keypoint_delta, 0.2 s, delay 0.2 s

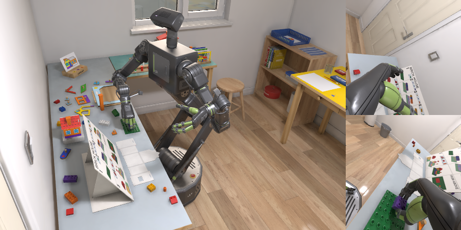R -224 1066 1452, 1 100 0, 33 0 -94, 26, tips 15 26 124, 24 67 125, 6 67 125, -10 42 56, -22 41 51. L 41 723 1058, -99 5 16, 14 -35 93, 96, tips 15 12 123, 21 -106 124, 4 -106 125, -13 -107 122, -28 -104 102. Base. Camera 1109, 2 56 83, 100 -3 0

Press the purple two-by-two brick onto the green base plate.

R501505502503500484494499512t502519494i499490497m499491497r500500500l500500500 L500500500 B500500500
